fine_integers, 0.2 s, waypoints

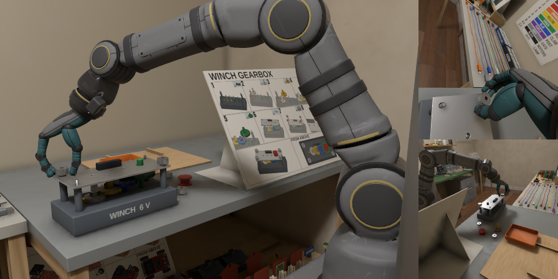R 512 268 98, -1 -2 -100, 71 70 -2, 27, tips 13 20 104, 20 59 105, 5 60 105. Base. Camera -160 508 290, 73 -65 -20, -67 -75 -1
51198,26751,9776,12112,28975,-263,2662,1332,1994,10422,2021,5877,10546,511,5956,10490,0,0,0

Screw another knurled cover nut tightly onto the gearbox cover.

51260,26810,9940,2563,31271,41,2069,1232,2394,10422,2021,5277,10546,511,5556,10490,-8,3,-1
